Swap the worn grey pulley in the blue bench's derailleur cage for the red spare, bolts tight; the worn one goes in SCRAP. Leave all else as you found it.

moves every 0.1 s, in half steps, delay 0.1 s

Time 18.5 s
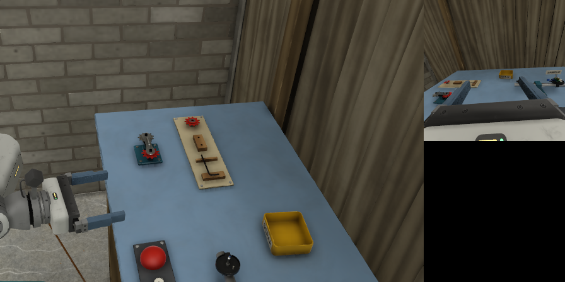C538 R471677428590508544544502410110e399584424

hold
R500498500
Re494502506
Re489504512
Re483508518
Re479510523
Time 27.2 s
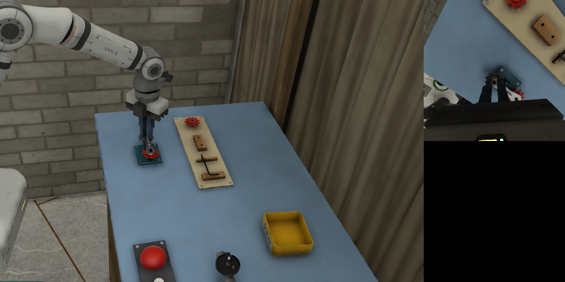C538 R476716528500600501588500453012e406615483

R500502500500500500489
hold
hold
hold
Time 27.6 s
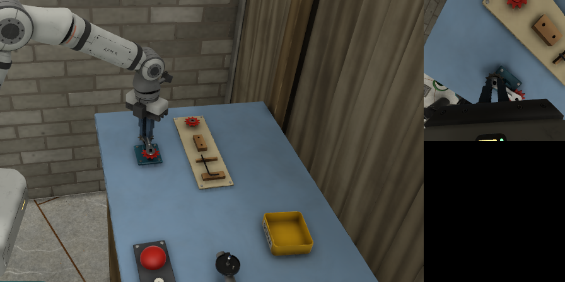C538 R476717528500600501588500453009e407615483

hold
hold
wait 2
R500498500500450500500
R500498500500400500500
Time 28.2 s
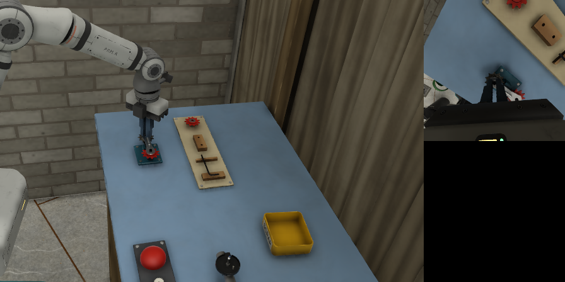C538 R476717528500600501589500455007e407615483

R500498500500378500500
R500498500499376498500
R500498500499376498500
R500498500499376498500
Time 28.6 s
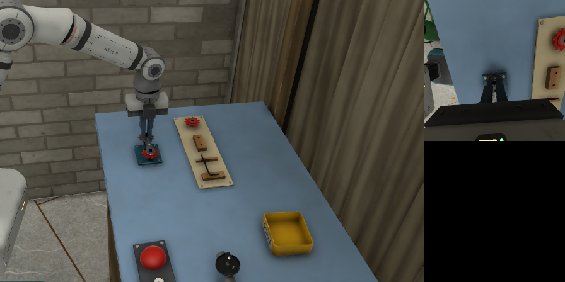C538 R476717528500600500592500539007e407615483

R500498500500374500500
R500498500500374500500
R500498500500376500500
R500498500499376498500
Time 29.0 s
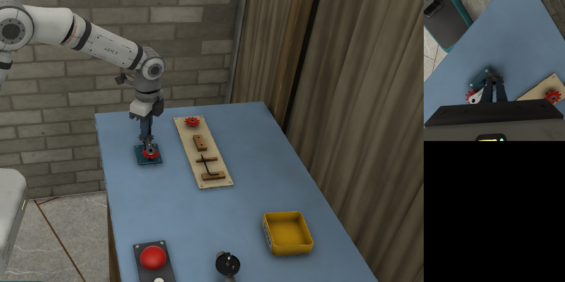C538 R476717528499600499527501596007e407615483

R500498500499374498500
R501498502500374500500
R501498502500376500500
R501498502502376499500
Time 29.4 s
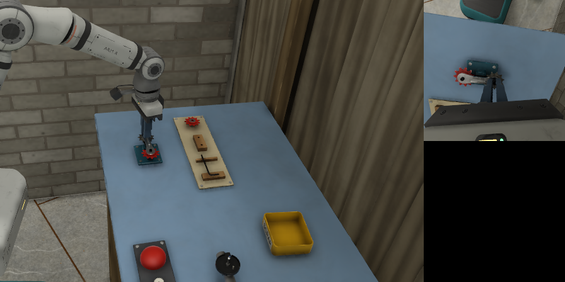C538 R476717528500600499442501581007e407615483

R501498502502374499500
R501498502501374497500
R501498502501376497500
R501498502499376498500
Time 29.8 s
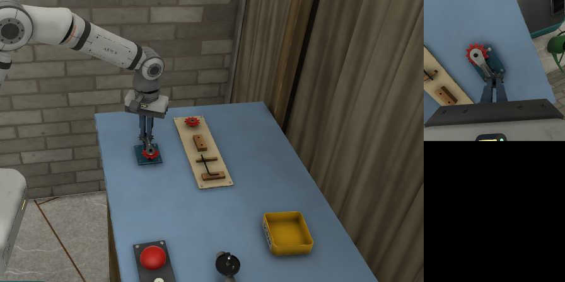C538 R476717528501600500400501505007e406615483

R501498502500376500500
R499498503500374500500
R499498503502374499500
R499498503502376499500
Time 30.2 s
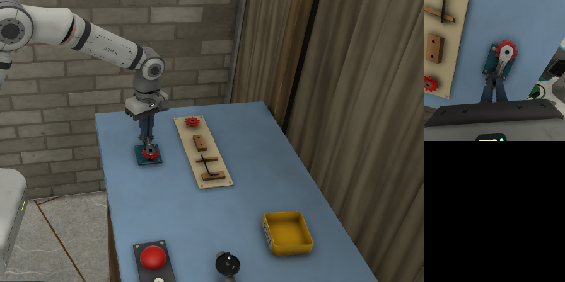C538 R476717528500600500434500425007e407615483

R498498501502376499500
R498498501500382500510
R498494501500424500505
R498490501500474500500
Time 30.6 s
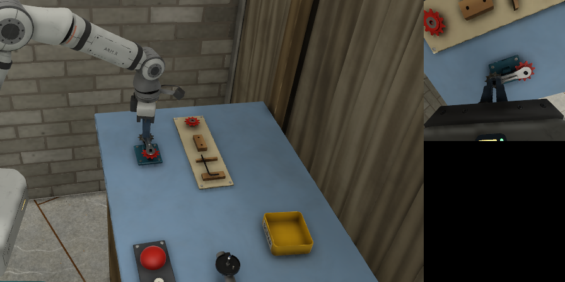C538 R476717528500600500511500401009e407615483

R498490501502522499500
R501492502500556500500
R500494500500586500500
R500498500500604500500
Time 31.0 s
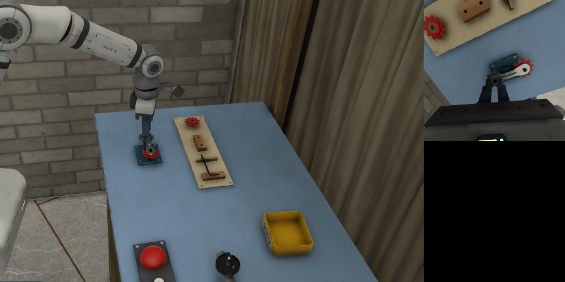C538 R476715528500600500490500400012e406615482

R500500500500614500500
R500500500501616502500
R500500500501614502500
R499498498500614500500
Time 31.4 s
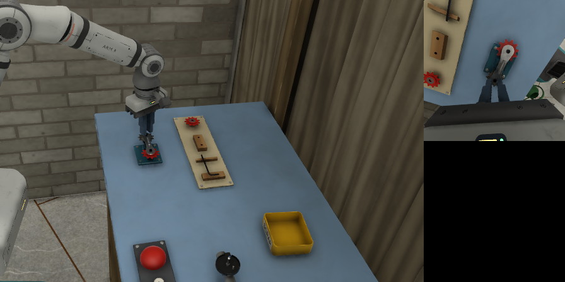C538 R476715528500600500421501438012e406615482

R500498500500616500500
R500500500501616502500
R500500500501614502500
R500500500500614500500
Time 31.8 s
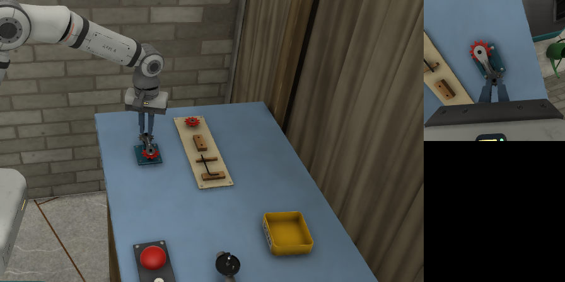C538 R476715528501600500401500516012e406615482

R500498500500616500500
R500500500501616502500
R500500500501614502500
R500500500501614502500
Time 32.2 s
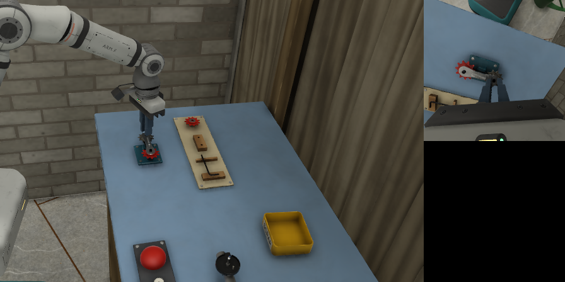C538 R476715528500600500445500583012e406615482

R500498500500616500500
R499500498500616500500
R498500501501614502500
R500500500501614502500
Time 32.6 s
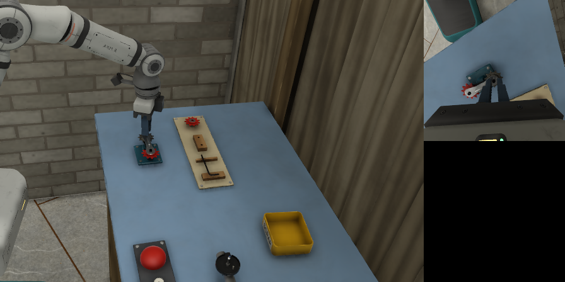C538 R476715528500600499524501597012e406615483

R500500500501616502500
R500500500500616500500
R500498500500614500500
R500500500500614500500
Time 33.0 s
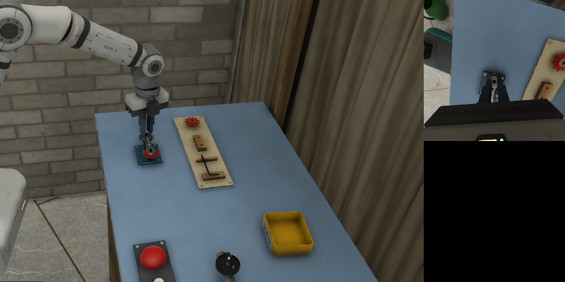C538 R476715528500600500588500548012e406615482

R500502500501616502500
R499504498501612502500
R499506498500588500500
R500508500500560500500
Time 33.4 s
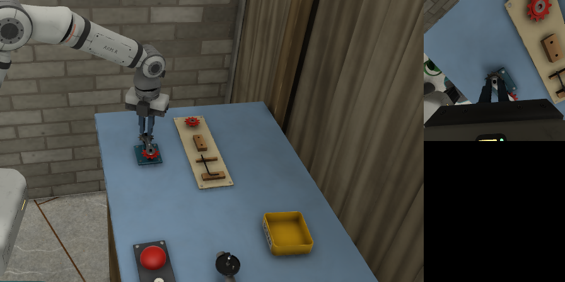C538 R476715528499600500596501471012e406615482

R500506500500532500500
R502506499500512500488
hold
hold
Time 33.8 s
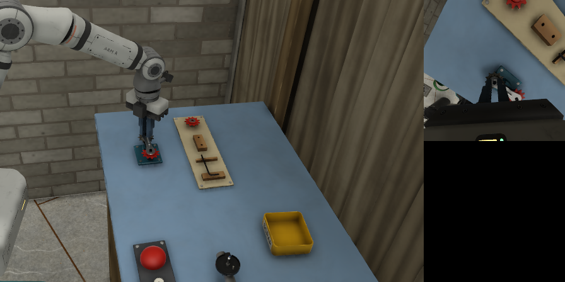C538 R476717528500600501588501452012e407615483

hold
hold
hold
R500500500500450500500
R500500500500400500500
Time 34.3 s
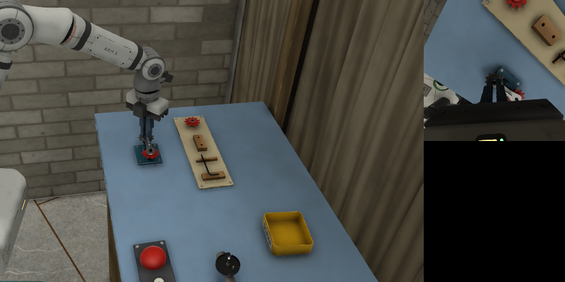C538 R476717528500600501588501453007e407615483

R500500500499378498500
R500500500499376498500
R500500500499376498500
R500500500500376500500
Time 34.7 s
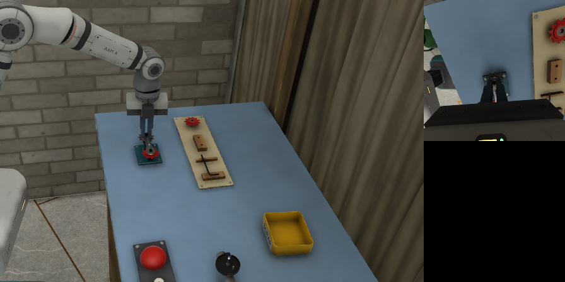C538 R476717528500600500596500528007e407615483

R500500500500374500500
R500500500500374500500
R500500500499376498500
R500500500499376498500
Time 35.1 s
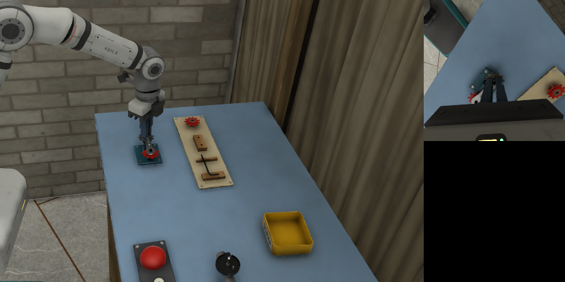C538 R476717528499600500538501593007e407615483

R500500500500374500500
R501500502500374500500
R501500502500376500500
R501500502501376497500
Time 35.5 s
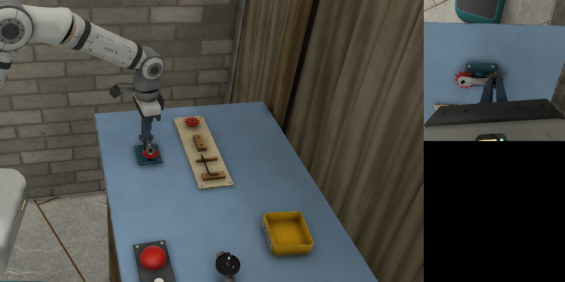C538 R476717528500600499451501587007e407615483

R501500502501374497500
R501500502500374500500
R501500502500376500500
R501500502500376500500
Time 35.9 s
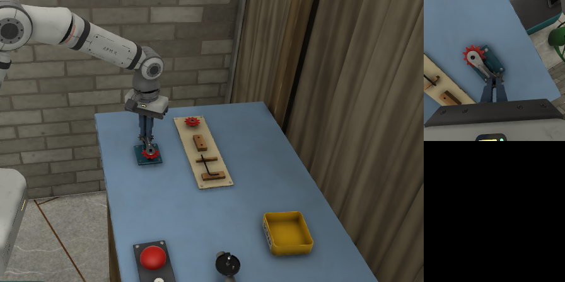C538 R476716528500600500401500516007e406615483

R501500502501374497500
R499500503501374497500
R499500503502376499500
R499500503500376500500
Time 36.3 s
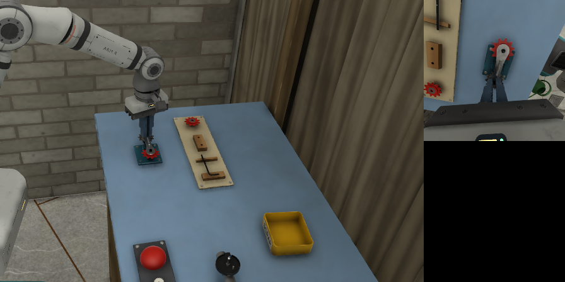C538 R476716528501600500426501433007e406615483

R498500501500376500500
R498498501500382500510
R498496501502424499505
R498492501502474499500
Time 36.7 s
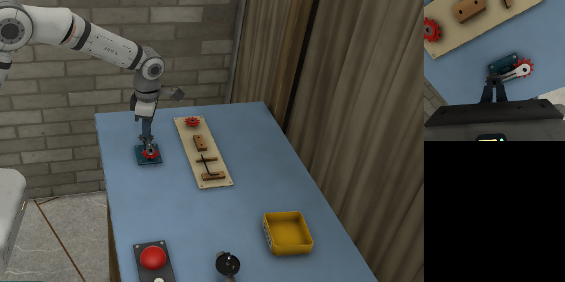C538 R476716528500600500503500400007e407615483

R498488501500522500500
R501490502500556500500
R501494502500586500500
R500498500500604500500
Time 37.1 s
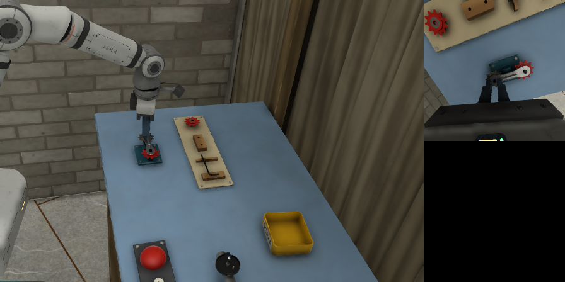C538 R476715528500600501498501400012e406615482

R500500500501612502500
R500500500501616502500
R500500500500616500500
R500500500500614500500
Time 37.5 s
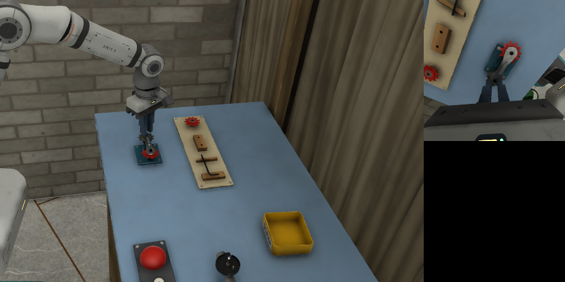C538 R476715528500600501428501431012e406615482

R500500500501614502500
R499498498501616502500
R499500498501616502500
R500500500500616500500
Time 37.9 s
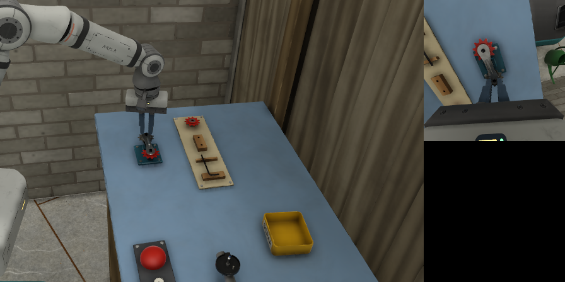C538 R476715528501600500400501506012e406615482

R500500500498614501500
R500500500499614503500
R500500500501614502500
R500500500500616500500
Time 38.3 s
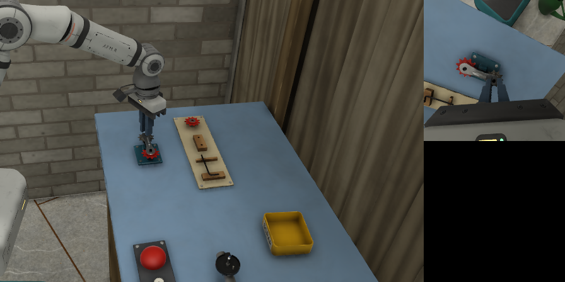C538 R476715528500600499436501577012e406615483

R498498501500616500500
R500498500500616500500
R499500498500614500500
R500500500501614502500
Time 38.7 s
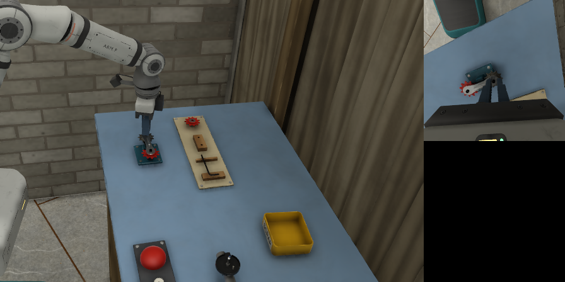C538 R476714528500600499514501599012e406615483

R500500500501614502500
R500500500500616500500
R498500501500616500500
R498500501500616500500
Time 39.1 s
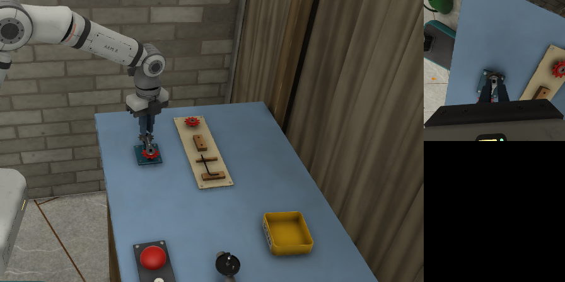C538 R476715528499600500582501557012e406615483

R501500497500614500500
R501502497500610500500
R500506500500588500500
R500508500500562500500
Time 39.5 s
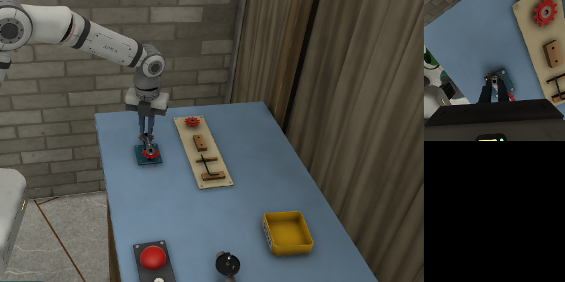C538 R476715528499600500599501489012e406615482

R500508500500532500500
R500504500502512499488
R500502500
hold
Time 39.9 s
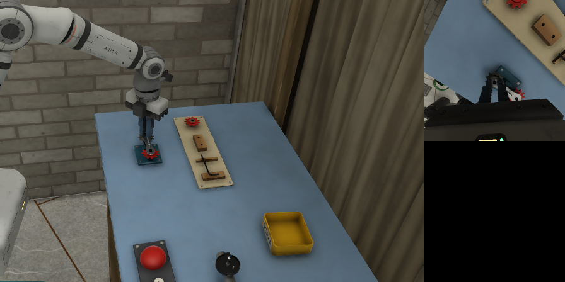C538 R476716528500600500588501452012e407615483

hold
hold
hold
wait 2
R500500500498450501500
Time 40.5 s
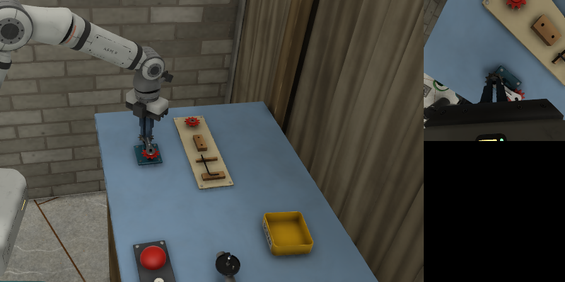C538 R476716528500600501588500452007e406615483

R500500500498400501500
R500500500500378500500
R500500500502376499500
R500500500500376500500
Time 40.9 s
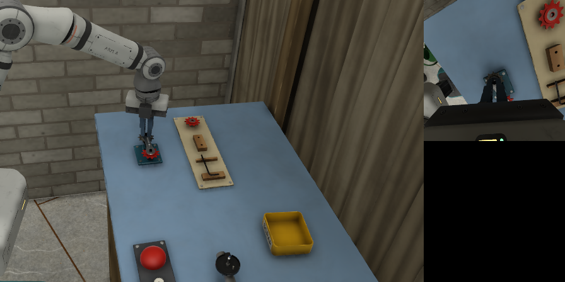C538 R476716528499600500600501506007e407615483

R500500500499374498500
R500500500499374498500
R500500500500374500500
R500500500500376500500
